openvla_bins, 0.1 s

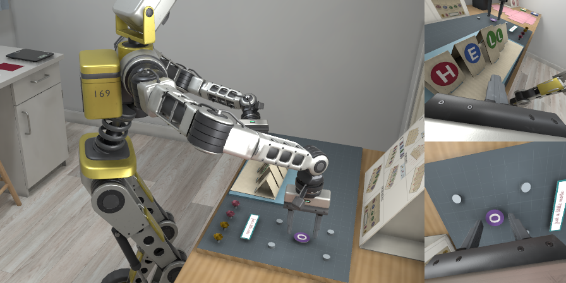R 236 233 1293, -3 90 44, -97 -14 20, 56. L 145 32 1690, 5 81 -58, -100 0 -8, 0. Base. Camera 817, 3 -90 -44

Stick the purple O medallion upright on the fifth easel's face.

128 130 130 128 127 127 129 128 128 128 128 128 128 0 128 128 128
